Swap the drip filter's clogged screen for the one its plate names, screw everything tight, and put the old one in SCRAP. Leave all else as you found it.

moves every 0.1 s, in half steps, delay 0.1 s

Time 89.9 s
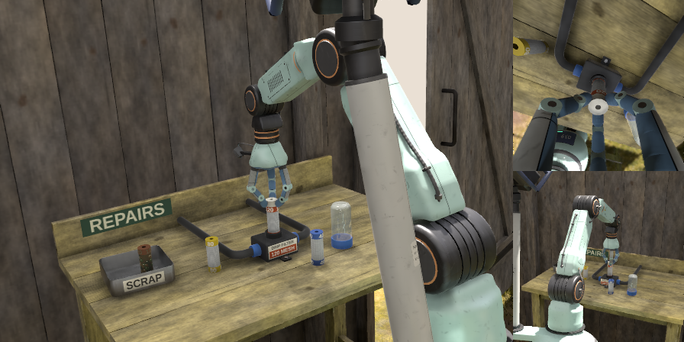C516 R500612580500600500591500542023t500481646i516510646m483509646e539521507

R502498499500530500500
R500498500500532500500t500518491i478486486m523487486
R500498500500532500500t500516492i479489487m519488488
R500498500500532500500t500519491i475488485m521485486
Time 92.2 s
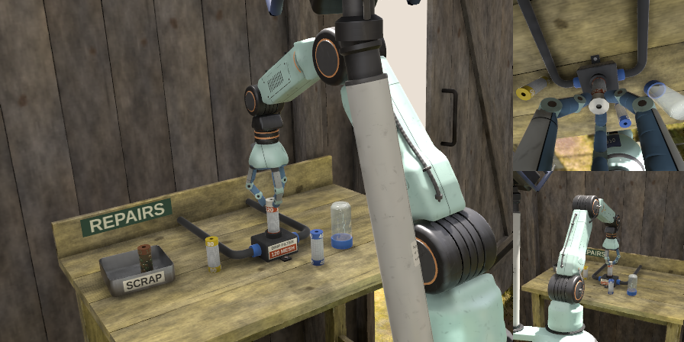C516 R500612579499600500599500483023t500481646i519507646m487512645e540521507

Rt500498500i502501500m498501500
Rt500496500i503503500m496501500
R501490502500494500500t500489500i509508500m488504500
R500472500500482500500t500481500i513511500m479507500
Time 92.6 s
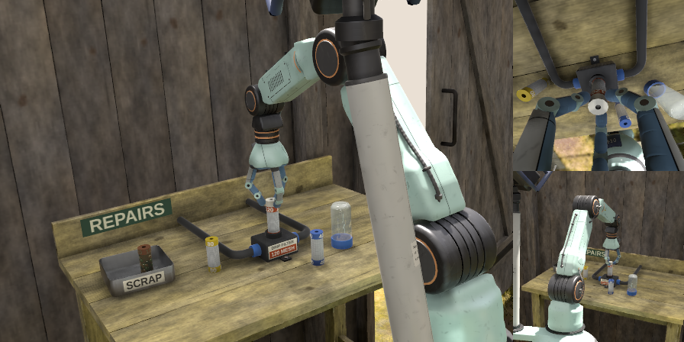C516 R500612580499600500598500482031t500476646i522508646m483515646e540521507

R506456500500460500500t500486500m483506500
R518450502500434500500t500494500i506506500m491503500
R542460507498418501500m498500500
R569480510498414501500
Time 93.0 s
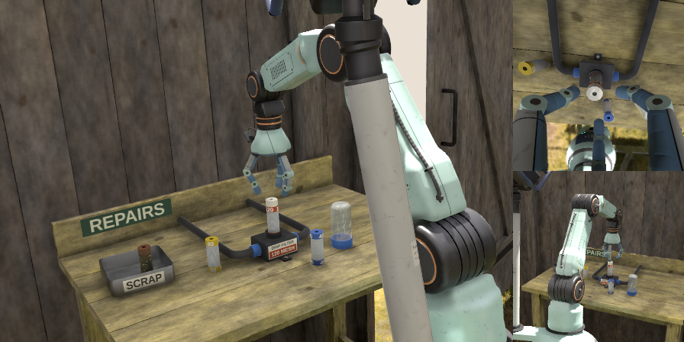C516 R503602580500600500598500519062t500461646i534518646m466520646e541519505

R589498512500412500500
R597512511500412500500
R597522511500412500500
R593530513500414500500
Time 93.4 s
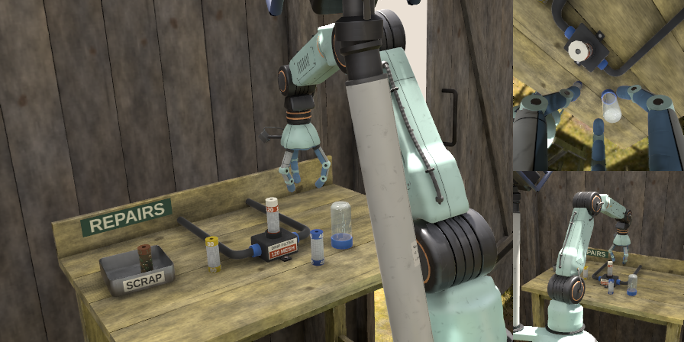C516 R523603582499600500566501575062t500461646i534519646m466520646e547516503

R584532511500412500500
R573528509499412498500
R555520507499412498500
R535514505500414500500
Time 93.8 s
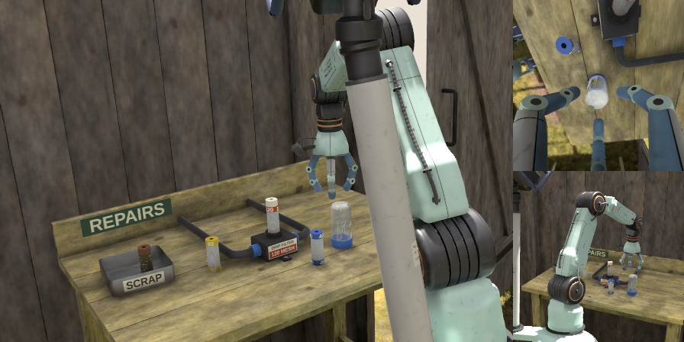C516 R540609585500600500506500600062t500461646i534519646m466520646e552516504

R520508502500436500500
R506502500500472500500
R500500500
hold
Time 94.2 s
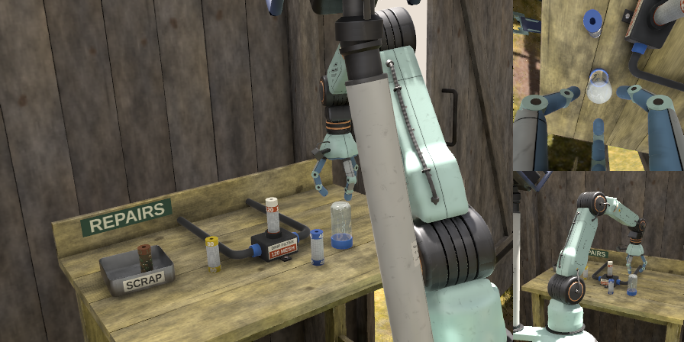C516 R544610585500600500470500595062t500461646i534519646m466520646e553516505

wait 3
R500502500
hold
hold
R500502500
R498516501
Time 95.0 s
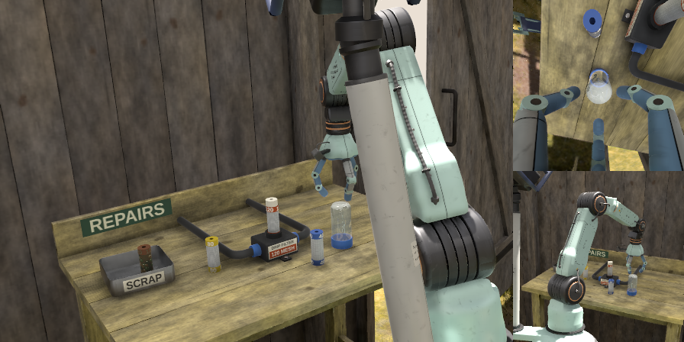C516 R544611585500600500470500595062t500461646i534519646m466520646e553516505

R499532503
R501546502
R501554502t500503500i497499500m503498500
R500546500t500504499i494497499m505497499
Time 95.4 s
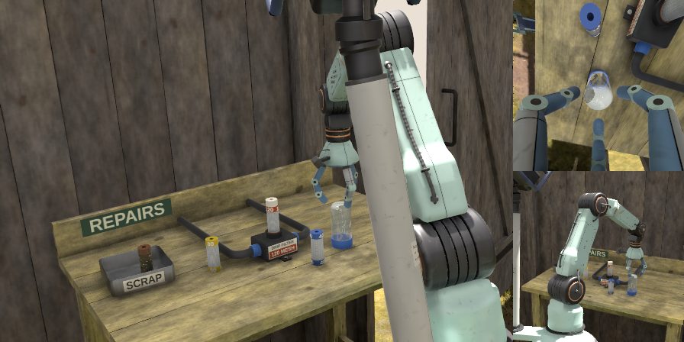C516 R543617586500600500470500595062t500461646i534519646m466520646e553517508

R500528500t500504500i497498500m503498500
R500514500t500508501i494496501m506496501
R500504500500502500500t500505499i494497499m506496499
R500500500500500500500t500512497i484491495m515491495
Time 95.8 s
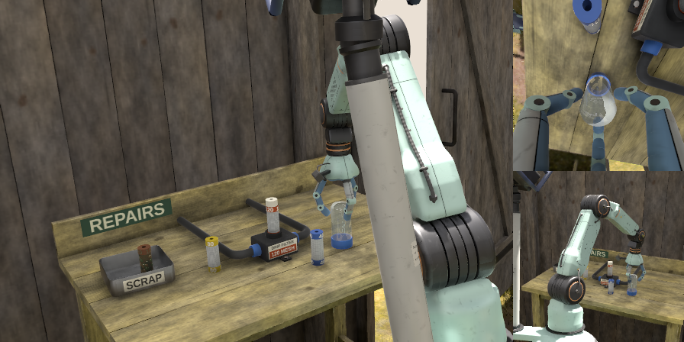C516 R543624586500600500470500595052t500467646i529517646m471517646e552519511

Rt500517493i478488490m522488490
hold
Rt500516494m520489491
hold
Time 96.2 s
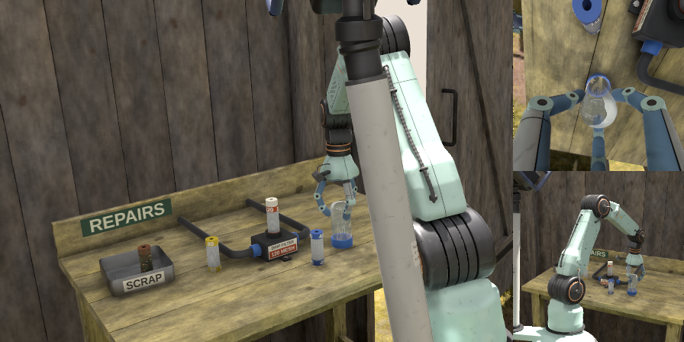C516 R543624586500600500470500595045t500470646i527515646m474515646e552519511

hold
R500486500500494500500
R500468500500484500500
R498448501500452500500
R492432501500418500500
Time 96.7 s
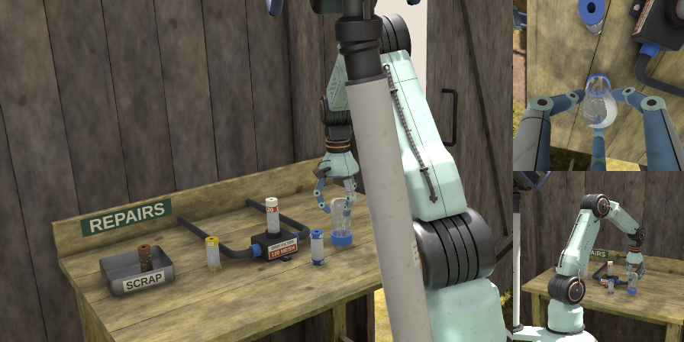C516 R543621586500600500465500593045t500470646i527515646m474516646e552518509

R476424498500402500500
R458426493500398500500
R442432492498398501500
R438438492498400501500
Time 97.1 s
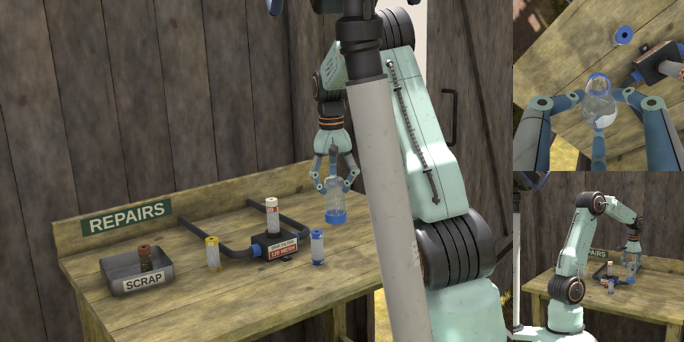C516 R538605585500600501414500550045t500470646i527515646m474516646e552515504

R436440492498400501500m519487492
R434442491498400501500
R431442490499398503500
R431446490501398502500
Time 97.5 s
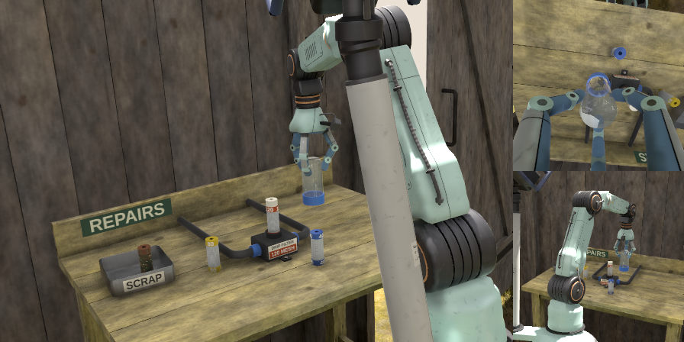C516 R524592583501600500403501477045t500470646i526515646m473515646e549515501

R429460490500400500500
R427478491498400501500
R434496493499400503500
R447506493499398503500
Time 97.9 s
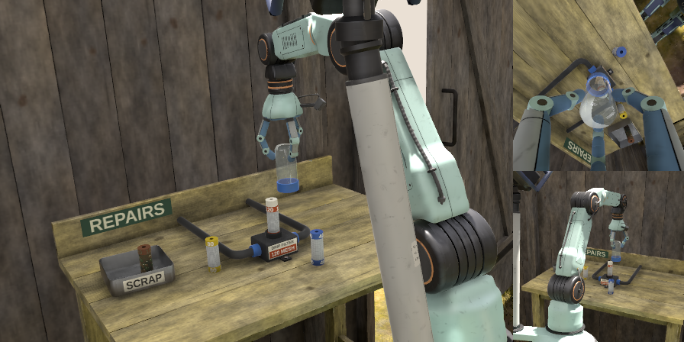C516 R509583581501600500446501416045t500470646i526515646m473515646e545516502

R466512495498398501500
R484516497498408501500
R494512500501440502500
hold
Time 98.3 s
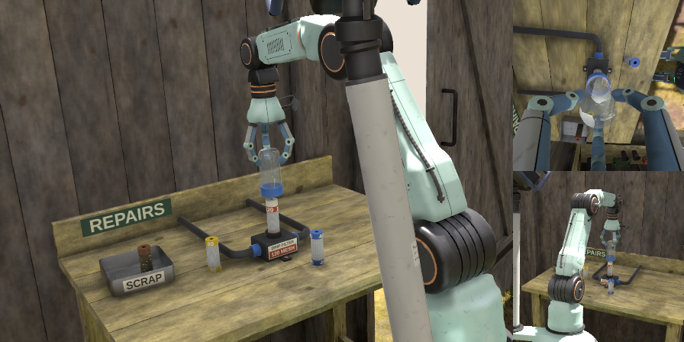C516 R501585580501600500518499402045t500470646i526515646m473515646e542518504

hold
hold
R500516500t500515495i480488491m520488491
R501536497
